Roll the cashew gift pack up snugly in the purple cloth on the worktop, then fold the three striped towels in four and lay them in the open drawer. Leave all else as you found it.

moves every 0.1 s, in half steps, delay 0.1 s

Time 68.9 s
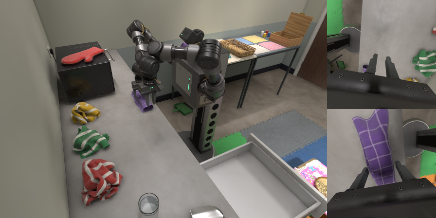C539 R467699536500600501591500542076e460600592 L489655458500600500409500458024e554584453

hold
hold
R500500500500500500497
hold
R500500500500500500497
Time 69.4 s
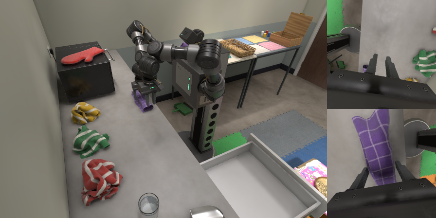C539 R467700536500600501591500542073e460601592 L489655458500600500409500458024e554584453

hold
R503500501500500500497
hold
R500500500500500500497
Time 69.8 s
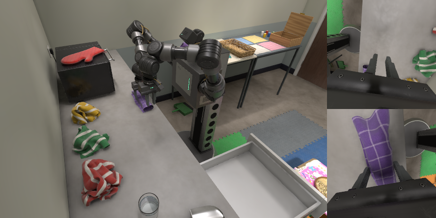C539 R467700536500600501591500542067e460601592 L489655458500600500409500458024e554584453

hold
R500500500500500500497
hold
R500498500500500500497
